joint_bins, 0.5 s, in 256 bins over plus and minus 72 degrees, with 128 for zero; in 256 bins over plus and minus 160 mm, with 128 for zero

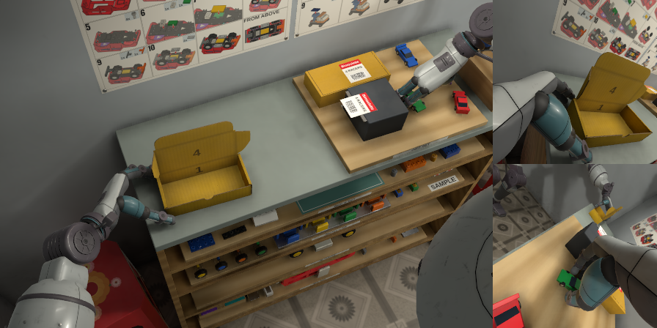R joints 79 49 -47 67 104 -83 -104, 798 -403 840, 26 9 -96, -25 97 2, 37, tips 21 29 154, 30 87 154, 6 86 154. L joints 34 52 -16 101 90 -36 21, 702 284 829, 8 -81 -58, -100 -7 -4, 111, tips 22 8 153, 29 -124 155, 6 -124 154. Torso joints 444. Base. Camera 62 267 1863, 53 -16 -83, -28 -96 0

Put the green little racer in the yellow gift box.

128 128 128 128 128 128 128 81 128 129 128 128 128 128 128 128 128 128 127 127 129 127 129 129 236 128 128 128 128 129 128 128 129 128 128 128 128 128
